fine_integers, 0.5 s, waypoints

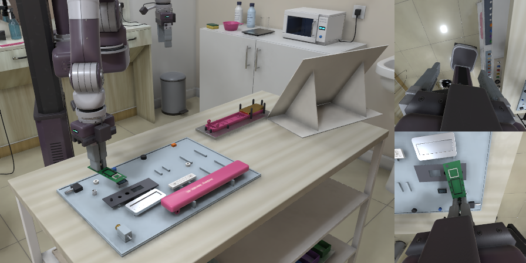R -32 -574 97, 0 0 -100, -86 -52 0, 8. L 332 108 236, 0 0 -100, 0 -100 0, 94. Base. Camera -70 -1414 572, 30 85 -43, 94 -34 0
-3181,-57363,9668,27337,-15430,-15,809,33161,10763,23590,-31395,-3,5,9400,0,0,0

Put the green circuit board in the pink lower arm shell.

13030,-45477,9847,30508,-7785,-28,34,33251,10737,23572,-31404,1,16,9400,1,-3,0
